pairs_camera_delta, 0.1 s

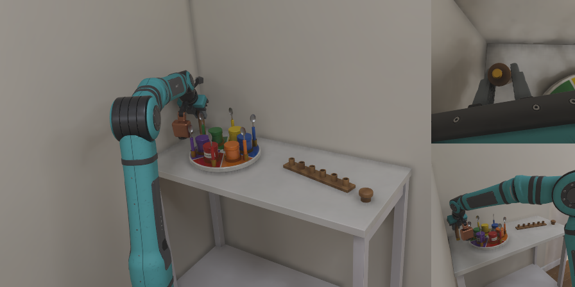R -60 -116 2011, 31 48 82, 92 7 -39, 25. Base. Camera 1690, -11 -90 -42

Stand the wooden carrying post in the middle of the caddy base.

position x=+0 y=+0 z=+0 grip=-12
